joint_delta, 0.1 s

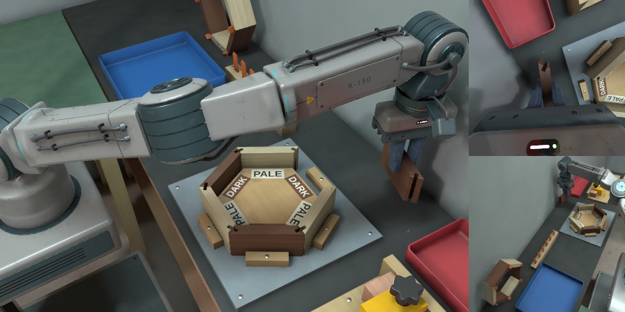R joints -122 -69 -103 50 -66 94 -79, 617 -380 97, 0 0 -100, -93 36 0, 17. Torso joints 398. Camera 117 -742 654, 34 65 -68, 86 -51 -7

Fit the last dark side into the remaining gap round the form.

R509523512512512519497483
